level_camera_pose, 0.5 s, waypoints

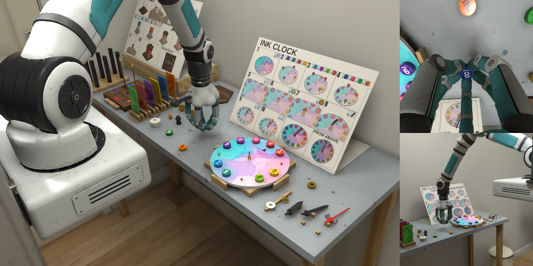R -34 663 1046, 0 100 1, 34 -1 94, 18, tips 0 -16 146, 16 -5 146, 11 14 145, -10 14 146, -16 -5 146. Base. Camera 721, -4 55 83, 100 7 0
R492666512500600501534499594018t500500500i500500500m500500500r500500500l500500500 B500500500

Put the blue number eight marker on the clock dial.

R499666486500600500535500594004t500524484i468510475m479472474r519472475l532510475
